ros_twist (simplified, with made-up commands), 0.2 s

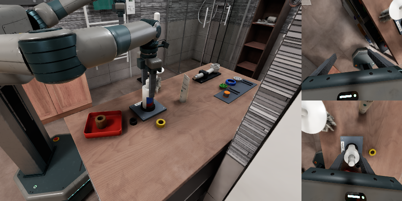R 670 -206 106, 0 0 -100, 36 -93 0, 54. L 563 215 252, 0 0 -100, 0 -100 0, 128. Camera 593 -798 491, 12 80 -59, 99 -14 2

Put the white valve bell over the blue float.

right_twist: {linear: {x: 0.000, y: 0.000, z: 0.000}, angular: {x: 0.00, y: 0.00, z: 0.00}}
right_gripper: {position: 0.050}
left_twist: {linear: {x: 0.000, y: 0.000, z: 0.000}, angular: {x: 0.00, y: 0.00, z: 0.00}}
left_gripper: {position: 0.128}
